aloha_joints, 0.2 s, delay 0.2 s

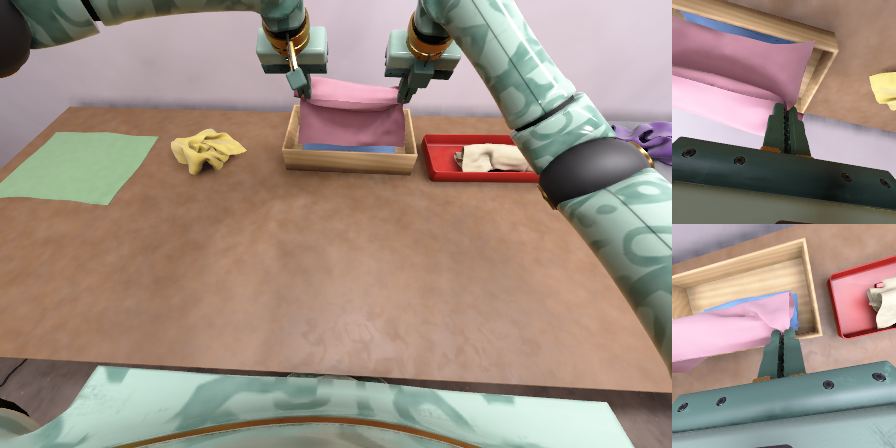R joints 84 12 -48 76 88 -128 -92, 663 -106 207, 41 2 -91, 1 -100 -2, 3. L joints 118 19 -106 75 112 -81 80, 666 99 208, 41 -4 -91, 1 100 -3, 3. Torso joints 261. Base. Camera 169 4 481, 54 3 -84, 6 -100 0
[2.051, 0.336, -1.852, 1.306, 1.949, -1.411, 1.397, 0.03, 1.461, 0.216, -0.839, 1.323, 1.543, -2.227, -1.610, 0.03, 0.261, 0.000, 0.000, 0.000]

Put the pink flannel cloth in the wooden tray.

[1.957, 0.246, -1.820, 1.059, 1.795, -1.287, 1.248, 0.03, 1.485, 0.156, -0.849, 1.095, 1.228, -1.874, -1.916, 0.03, 0.261, 0.000, 0.000, 0.000]
